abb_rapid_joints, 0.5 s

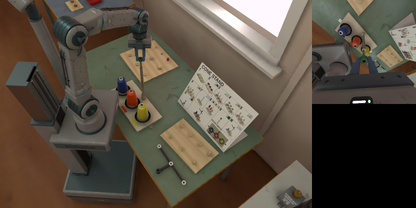R joints -52 3 -2 110 -8 77 143, 310 260 363, 0 -21 -98, 100 0 0, 23. Torso joints 495. Base. Camera 444 -636 1236, -4 58 -82, 100 6 0
MoveAbsJ [-52.3,3.3,-1.6,109.6,-7.6,76.9,143.1], vmax, fine, tool0;
g_MoveTo 22.8;
Set_torso [495.4];
Set_base [0.0,0.0,0.0];

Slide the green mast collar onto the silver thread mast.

MoveAbsJ [-52.2,3.8,-1.5,110.9,-7.7,75.1,143.2], vmax, fine, tool0;
g_MoveTo 0.0;
Set_base [0.1,0.0,0.0];
